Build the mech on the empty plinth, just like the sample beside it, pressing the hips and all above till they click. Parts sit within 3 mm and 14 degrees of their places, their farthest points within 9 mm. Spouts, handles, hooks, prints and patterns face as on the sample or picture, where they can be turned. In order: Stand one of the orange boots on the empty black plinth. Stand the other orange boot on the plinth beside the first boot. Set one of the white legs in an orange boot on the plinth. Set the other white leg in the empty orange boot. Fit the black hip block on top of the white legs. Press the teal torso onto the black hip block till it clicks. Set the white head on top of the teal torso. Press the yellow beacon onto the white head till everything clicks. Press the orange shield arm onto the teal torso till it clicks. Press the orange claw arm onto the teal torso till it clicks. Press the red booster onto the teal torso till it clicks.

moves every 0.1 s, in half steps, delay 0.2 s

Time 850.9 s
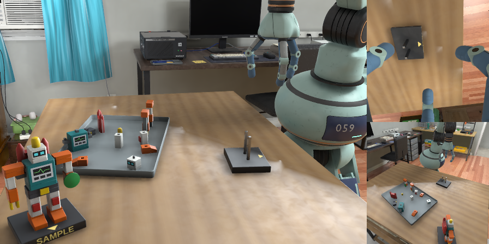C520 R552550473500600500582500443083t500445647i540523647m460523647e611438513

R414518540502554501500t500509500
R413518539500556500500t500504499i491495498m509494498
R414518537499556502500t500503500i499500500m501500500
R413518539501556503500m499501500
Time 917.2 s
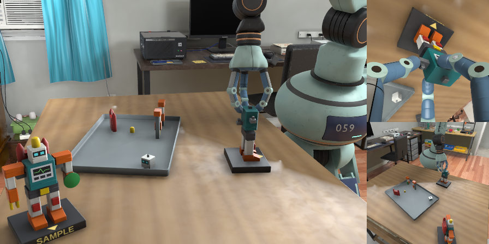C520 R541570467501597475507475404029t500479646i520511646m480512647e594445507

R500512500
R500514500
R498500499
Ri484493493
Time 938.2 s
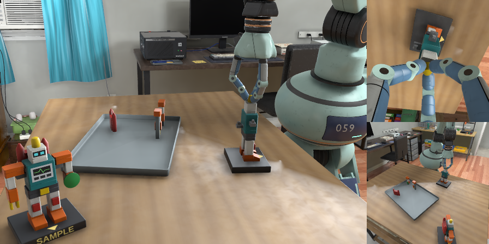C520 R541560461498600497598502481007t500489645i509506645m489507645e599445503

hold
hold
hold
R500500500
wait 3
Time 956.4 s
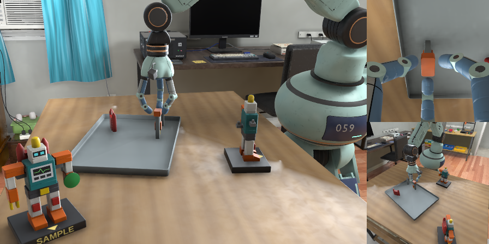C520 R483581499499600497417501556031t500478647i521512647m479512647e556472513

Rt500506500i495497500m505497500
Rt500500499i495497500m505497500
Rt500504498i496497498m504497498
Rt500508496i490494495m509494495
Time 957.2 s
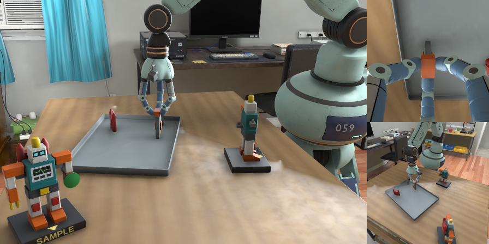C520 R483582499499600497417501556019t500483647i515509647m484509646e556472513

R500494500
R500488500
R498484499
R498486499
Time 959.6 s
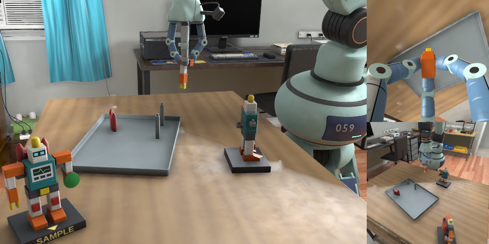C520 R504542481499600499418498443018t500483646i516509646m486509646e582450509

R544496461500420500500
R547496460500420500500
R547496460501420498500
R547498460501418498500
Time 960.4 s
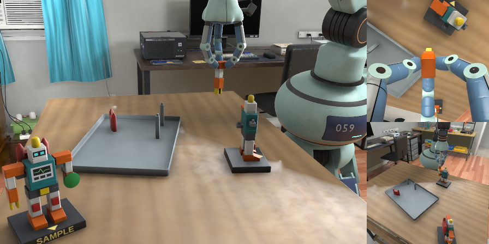C520 R525541463500600501525501403018t500483646i516509646m486509646e594446504

R552520455499426497500
R548530458499430497500
R544546462501432498500
R537564470501440498500
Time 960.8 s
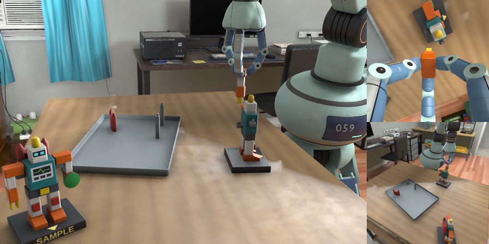C520 R536545453501600502573501432018t500483646i516509646m486509646e598446501

R521580482499464497500
R507584495498486499500
R500568500
R500546500
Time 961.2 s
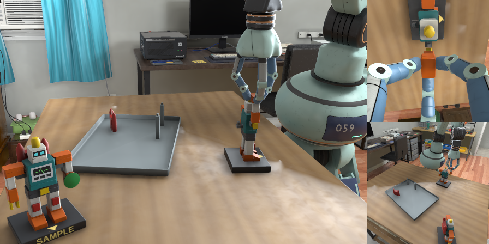C520 R541561449501600503590500456018t500483646i516509646m486509646e595451495

R500522500500500500500t501511495i488491493m509493495
Rt501509496i490492495m506494497
Rt501509496
hold
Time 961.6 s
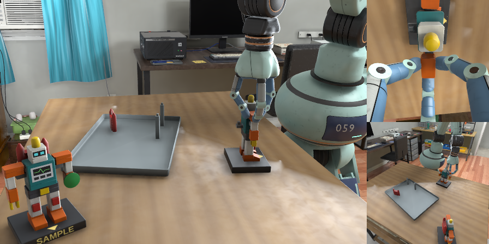C520 R541567449501600503590500457019t500483647i516509646m485509646e593453493

R502500501t501510496m507495496
R503500504498502504500
R505500507496502507500
R504504505
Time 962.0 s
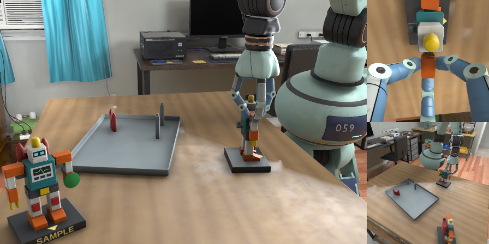C520 R541567449500600502590500456019t500483647i516509646m485509646e594452493

R502510501499500502500
R498512499
R500512500
R502512501
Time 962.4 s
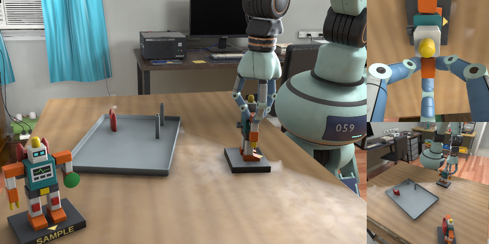C520 R542569449498600501590502456019t500483647i516509646m485509646e595452494

R502512501
R500512500t501510495i490491494m508495496
Rt501512494i489490493m510494495
R500500500t501513493i487489492m512492493
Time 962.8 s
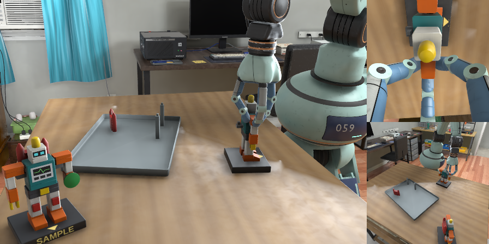C520 R542570449498600500590502456019t500484647i515509646m484509646e594452493

Rt501512494
Rt501512494
Rt501512494m511493494
hold
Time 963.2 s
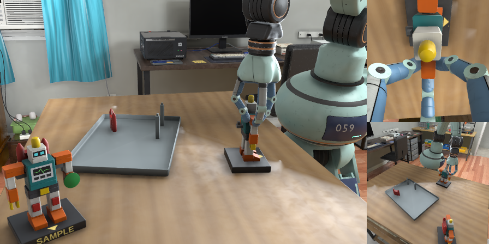C520 R542570449498600501590502456018t500484646i515509646m485509646e594452493

hold
Rt500508497i492493496m507496497
R501502503t500501500i499499500m501499500
Rt500498500i501501500m498501500
Rt500496500i503502500m497502500
R500502500t500495499i504502499m496502499
Ri504502500
Rt500497500m499501500
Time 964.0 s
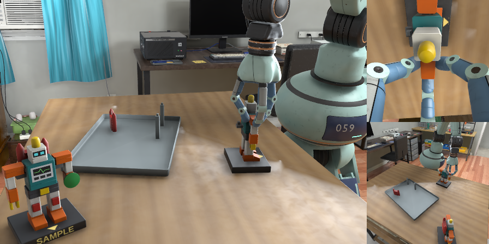C520 R542570450498600501590502456025t500480646i518511646m482510646e594452493

Rm499501501
R500492500t500499501
R500472500i501500501m499501501
R500464500t500499500
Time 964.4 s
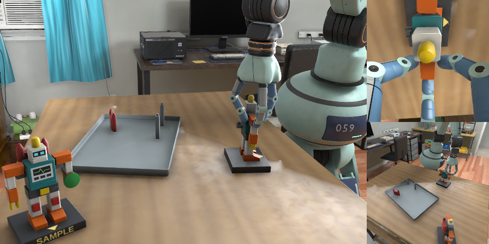C520 R542570450498600501590502456031t500477646i520512646m480512646e594452493

R500478500
R500494500
hold
hold
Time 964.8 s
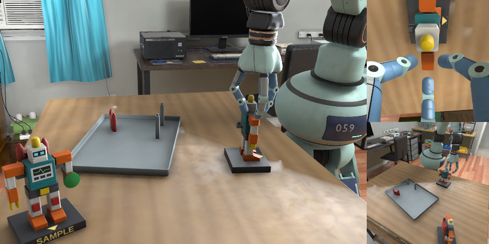C520 R542565450498600501590502456032t500476646i521512647m479512647e596450495

R500488504t500509500i491495500m508495500
R497480510t500512500i489494500m510494500
R499496511499498497500t500511500m510494500
R498514508t500506498i491495496m508495496
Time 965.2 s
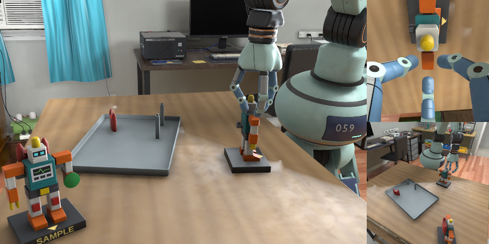C520 R542563451498600501590502456020t500482647i516509647m484509647e597449496

R498514504t500502500i498499499m503498499
R500506500501500498500t500506498i492495496m508495496
Rt500500501i501501502m499501502
Rt500503498i496497498m504498498
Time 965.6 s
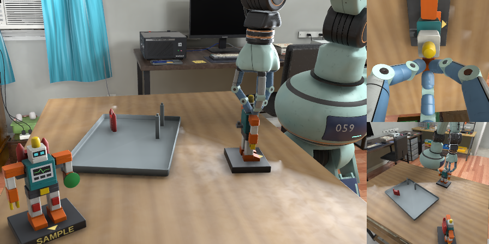C520 R542565452500600500590500456005t500489646i509505645m491505645e596450496

Rt500498501i503502502m497502502
hold
Rt500502502i498499502m501499502
R500502500m503498501
R502506501t500505500i495497500m504498500
R502510501t500502499i498499499m502499499
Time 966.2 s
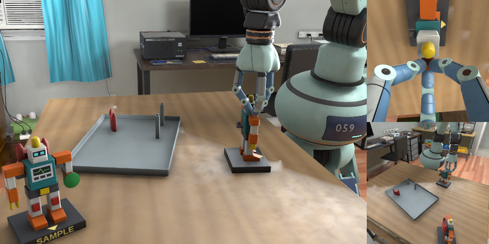C520 R542565452500600501590500456004t500490647i508505647m491505647e595450496

R500510500t500508496i490494494m509495495
R500510500t500505498i493496497m506497497
R500514500i494497497
R500518500t500511494i485491491m514492491
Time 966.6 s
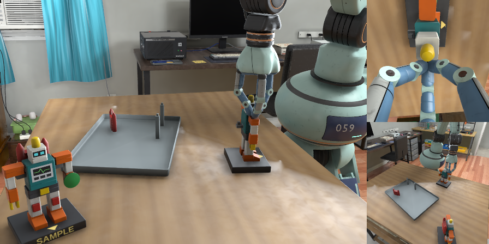C520 R542566452500600501590500456000t500493647i506503647m493504647e595451495

R500524500t500519488i476486481m524487482
R500528500t500522485i472484476m528484477
R498530499i473484477m527485478
R498534499i473484478
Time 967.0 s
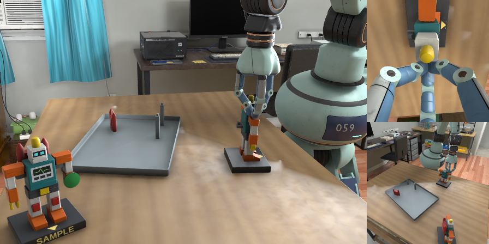C520 R542567452500600500590501457000t500494646i505503646m494503646e595451495

R498538499t500521487
R498502499
hold
hold
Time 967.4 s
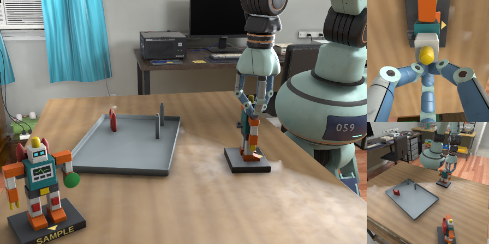C520 R542567452499600500590501456000t500494646i505503646m495503646e595451495

hold
R500504500
hold
R502494501t500516489i478487482m522487482
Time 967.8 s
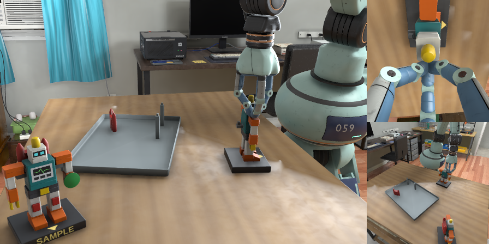C520 R542567452500600501590500456000t500494646i505503646m494503646e595451495

R502478501t500495498i498499495m502499495
R495450504t500472502i519510500m478513501
R486424508499500502500t500468501i531518501m472517501
R466424525499502502500m472517503
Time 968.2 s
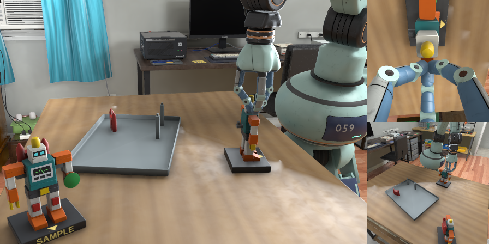C520 R542561452500600501590500456004t500488645i507504644m492504644e597449497

R438448546499504502500t500483499i521512501m481511500
R414478560498506504500m490505500
R408506564497506505500t500495500
R410522565499508506500m498501500
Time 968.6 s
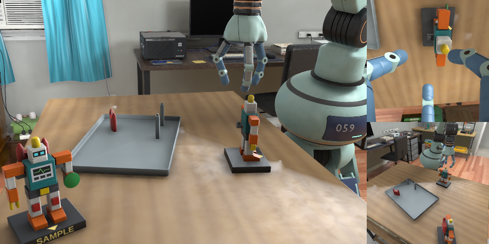C520 R529550461498600499589501454068t500458646i536521647m464521646e595446503

R413532564499508506500
R413536562498508508500
R413538564498508508500
R413536564498508508500
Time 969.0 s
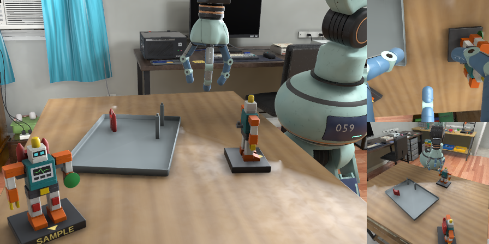C520 R510556475494600498586504449071t500456647i538522647m462522647e584451506

R413536564496508507500
R413536562495508509500
R413536562497510510500
R413536564498510508500
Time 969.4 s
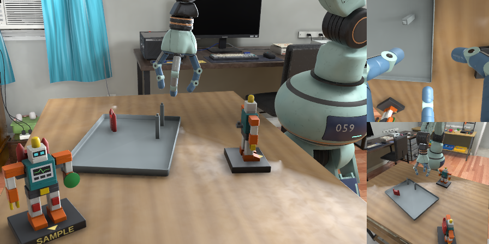C520 R490564489489599495582506444072t500456647i538522647m462522647e571458510

R413536562496508507500
R413538562496506507500
R413540564497506505500
R416540561497506505500
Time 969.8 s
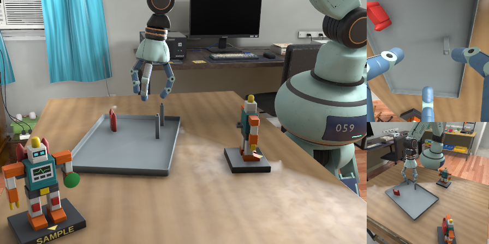C520 R471572503484599493578509439072t500456647i538522647m462522647e557469517

R424538556499506506500
R440534542
R461530526498502504500
R479520514
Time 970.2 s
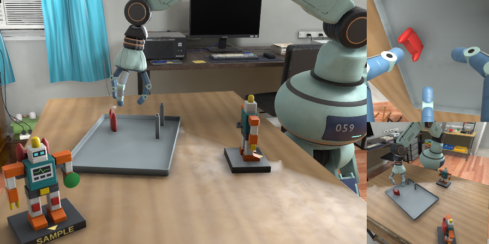C520 R455580515482598493576510436072t500456647i538522647m462522647e546483524

R493508505
hold
hold
hold
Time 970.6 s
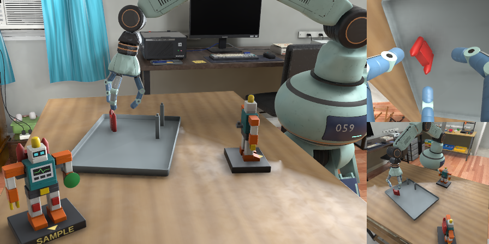C520 R452582517481598492575510435072t500456647i538522647m462522647e544486525

Rt500501500i496498500m501500500
hold
hold
hold
hold
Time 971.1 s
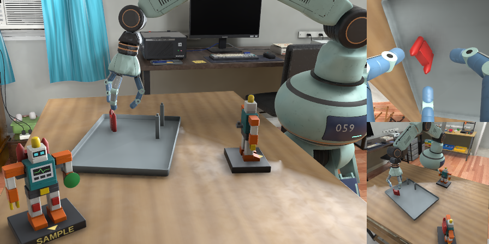C520 R452582517480598492575510435068t500457647i535520647m463522647e544486525

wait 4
R498524499502498501500
R498548499
R500556500
R500548500500498500500
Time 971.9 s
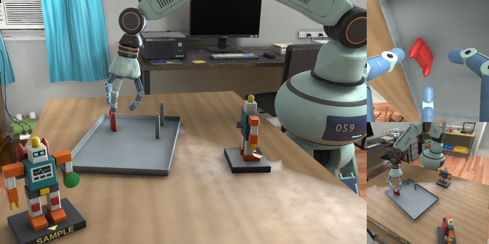C520 R452587516480598493576511436068t500457647i534520647m463522647e543489525

R500536500
R500526500
R500514500
hold
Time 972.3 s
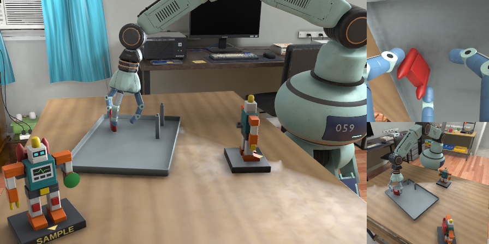C520 R452596516480598493577511437068t500457647i534520647m463522647e541493524

hold
hold
Rt500507500m506496500
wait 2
Rt500505500m505497500
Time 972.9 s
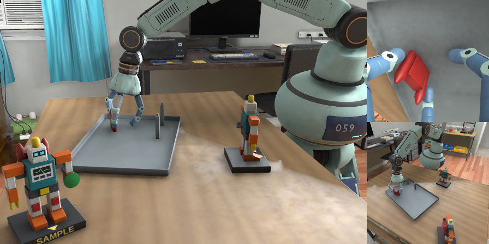C520 R452596516480598493577511437064t500460647i534520647m465520647e541494524

Rt500507499m508494499
Rt500510499m510492499
Rt500511498m511490498
Rt500512497m511488496
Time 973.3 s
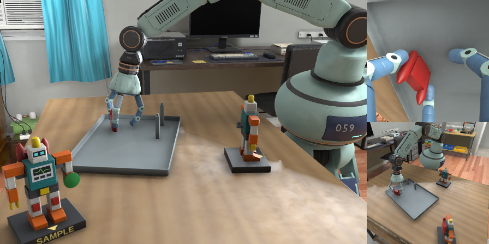C520 R452596516480598493577511437061t500463647i534520647m467521647e541494524

Rt500512496m510487496
hold
hold
R504484497
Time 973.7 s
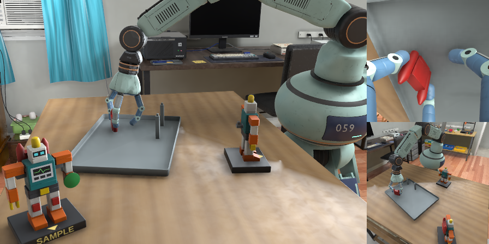C520 R452596516480598493577511437060t500464647i534520647m467521647e541494524

R512464491
R535446478500502500500
R559438464501504498500
R574436452501506498500
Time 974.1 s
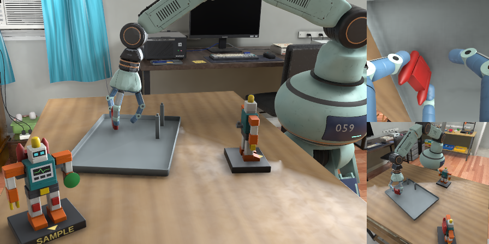C520 R454591515480598493576511436060t500465646i534520647m467521647e544486523

R584440446501506498500
R590444444501508498500
R591446443501508498500
R591448443499508497500
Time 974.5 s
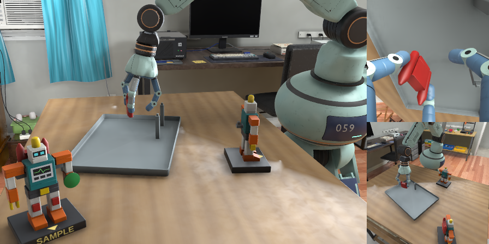C520 R471578505480598494573511433060t500465646i534520647m467521647e558468516

R591448443499510497500
R592448441499510497500
R593446439499508497500
R591448443501508498500
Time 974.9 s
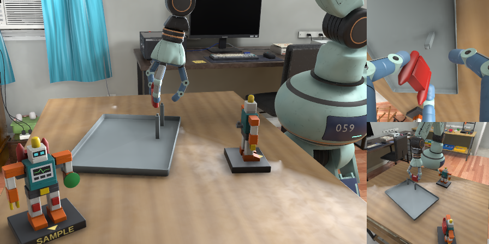C520 R490567492480598495568510428060t500465646i534520647m467521647e575454511

R591448443501510498500
R592448441499510497500
R590450440499508497500
R593458439499508497500
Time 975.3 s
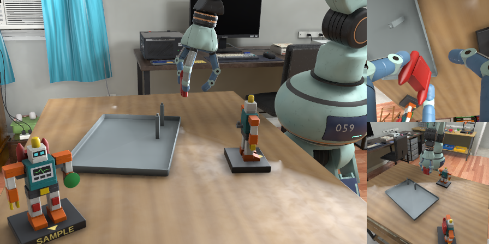C520 R510555480480598497563510423060t500465646i534520647m467521647e593445509

R595470440499508497500
R588502443501506498500
R578540449501504498500
R547572469
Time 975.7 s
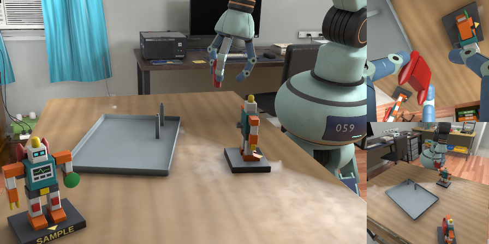C520 R531548467480598497559510419060t500465646i534520647m467521647e606441508

R518586487498502499500
R503572499
R499546502
R500522500
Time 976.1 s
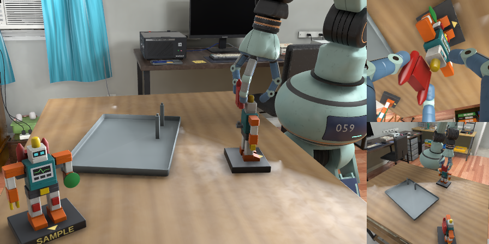C520 R539563461480598498557510418060t500465646i534520647m467521647e602444502

hold
hold
R500500500
hold
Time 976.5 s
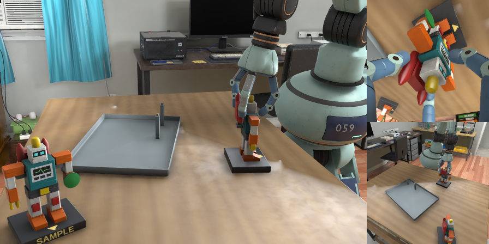C520 R539567461480598498557509418060t500465646i534520647m467521647e601445501

R502504501499498502500
R504508505495498504500
R503510504
R500510500
R500512500
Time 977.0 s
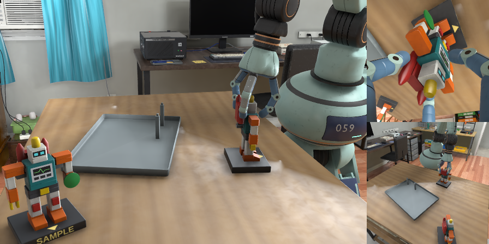C520 R539569461479598495558509419060t500465646i534520647m467521647e601445501

R500512500
R500512500
R500510500
R502512501
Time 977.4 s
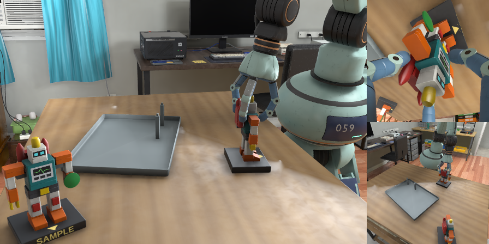C520 R539571461479598495558509419060t500465646i534520647m467521647e600446500

R500500500500500500500
hold
hold
hold
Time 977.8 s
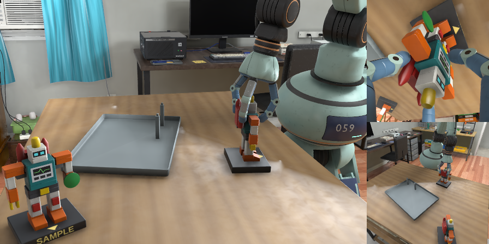C520 R539571461478597495558509419060t500465646i534520647m467521647e600446500

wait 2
Rt500499500m502497499
R502500501501500498500m501498500
Rm499500500
Rt500499500i502501500m498501500
Rt500497500i505503500m497502500
Rt500492500m495502500
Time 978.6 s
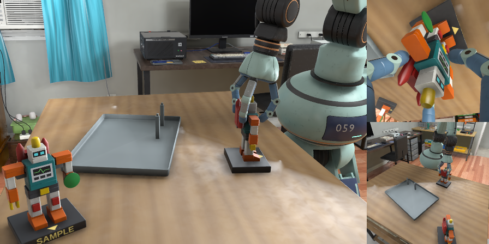C520 R540571461479598496558509419063t500463646i534520647m465523647e600446500

Rm495501499
Rm498500499
Rm500499499
R500490500
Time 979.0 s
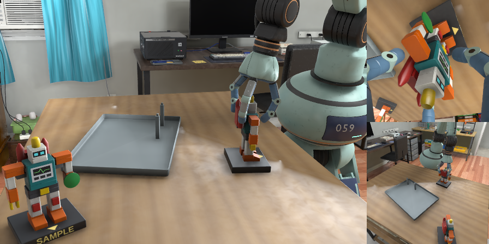C520 R540571461479598496558509419074t500456646i539522647m460524647e600446500

R500472500
R503448504m500499500
R509426509
R519412520
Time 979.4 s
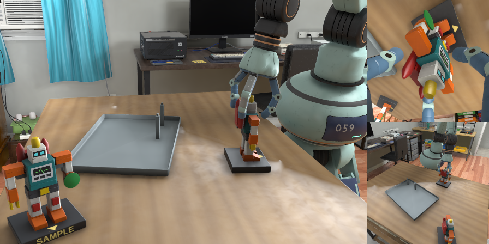C520 R540565462479598495558509419074t500455646i539522647m461523646e603444503

R533408532
R540416540
R541430541
R535454535
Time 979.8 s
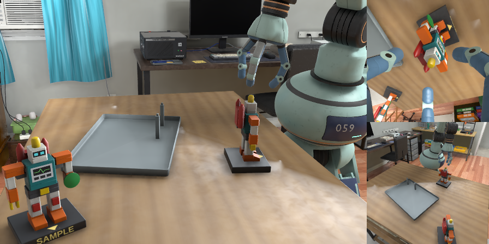C520 R546546468479598495558509419074t500455646i539522647m461523646e616436515

R525478525
R513494514
hold
hold
